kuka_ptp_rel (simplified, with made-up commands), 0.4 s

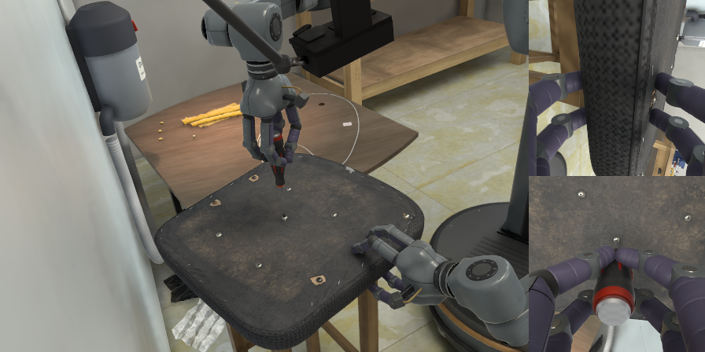R joints 78 55 -73 77 -98 95 -167, 678 -323 368, 0 0 -100, 99 13 0, 0, tips 24 -10 175, 22 8 174, -22 6 174, -22 -10 174. L joints 39 15 -51 49 -69 67 -100, 647 -111 167, -11 -90 -42, -4 -42 91, 64, tips 22 46 175, 22 -37 175, -22 -37 175, -22 45 175. Torso joints 525. Camera 1243 319 873, -53 -65 -54, -71 69 -14

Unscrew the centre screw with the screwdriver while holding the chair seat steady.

R: PTP_REL {A1 -0.02, A2 -0.06, A3 0.57, A4 0.22, A5 -0.23, A6 0.61, A7 11.92}
L: PTP_REL {A1 -0.05, A2 0.08, A3 0.02, A4 0.17, A5 -0.01, A6 -0.02, A7 0.04}
L: GRIP(49.0)
